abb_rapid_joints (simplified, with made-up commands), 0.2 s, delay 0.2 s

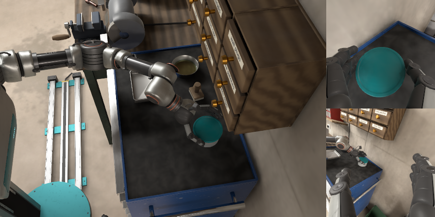R joints 23 54 31 115 -82 69 -126, 493 -383 338, 80 60 -7, 58 -72 37, 126, tips 0 -75 145, 23 74 147, 0 74 147, -23 74 147. L joints 75 18 -65 67 -125 47 -90, 805 -2 70, 71 -44 -55, -63 -74 -23, 96, tips 0 59 145, 23 -55 147, 0 -55 147, -23 -61 146. Torso joints 675. Camera 570 -520 1033, 8 55 -83, 99 -16 -1
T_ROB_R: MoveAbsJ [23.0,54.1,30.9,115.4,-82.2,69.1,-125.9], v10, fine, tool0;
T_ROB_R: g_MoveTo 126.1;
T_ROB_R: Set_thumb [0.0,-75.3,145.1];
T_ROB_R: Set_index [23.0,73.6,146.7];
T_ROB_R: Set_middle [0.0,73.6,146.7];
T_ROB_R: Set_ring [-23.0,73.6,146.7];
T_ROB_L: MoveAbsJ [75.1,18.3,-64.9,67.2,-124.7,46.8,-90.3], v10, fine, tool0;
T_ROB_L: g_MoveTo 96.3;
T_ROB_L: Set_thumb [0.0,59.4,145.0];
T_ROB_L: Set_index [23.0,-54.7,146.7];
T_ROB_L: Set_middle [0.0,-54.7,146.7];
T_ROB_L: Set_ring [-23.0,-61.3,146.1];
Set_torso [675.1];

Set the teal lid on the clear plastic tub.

T_ROB_R: MoveAbsJ [23.0,54.1,30.8,115.3,-82.2,69.1,-125.9], v10, fine, tool0;
T_ROB_L: MoveAbsJ [74.5,18.2,-65.1,66.9,-125.0,46.2,-90.3], v20, fine, tool0;
T_ROB_L: g_MoveTo 81.3;
T_ROB_L: Set_thumb [0.0,54.9,145.5];
T_ROB_L: Set_index [23.0,-54.9,146.8];
T_ROB_L: Set_middle [0.0,-54.9,146.8];
T_ROB_L: Set_ring [-23.0,-53.8,147.2];
